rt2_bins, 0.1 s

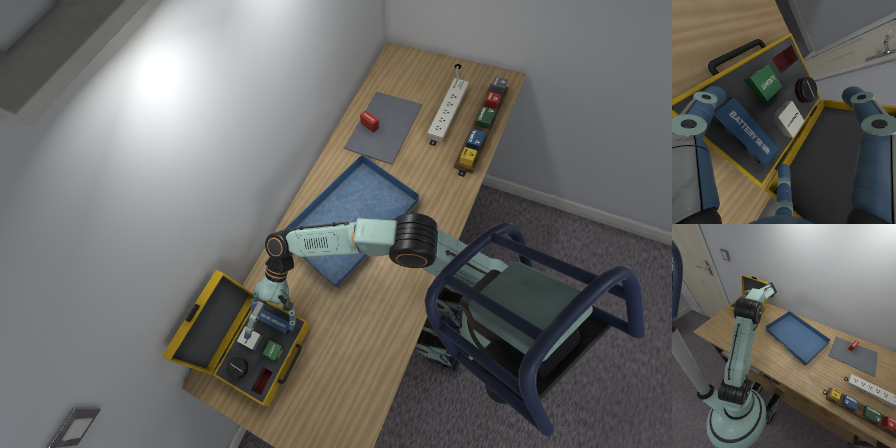R 545 352 996, 2 76 -65, 87 30 38, 140, tips 0 -78 147, 68 39 147, -67 39 147. Base. Camera 123 391 2085, 30 -33 -90, -89 -44 -14

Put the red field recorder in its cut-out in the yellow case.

0 129 116 128 128 128 124 45 128 128 128 128 128 128 128 128 128 128 128 128
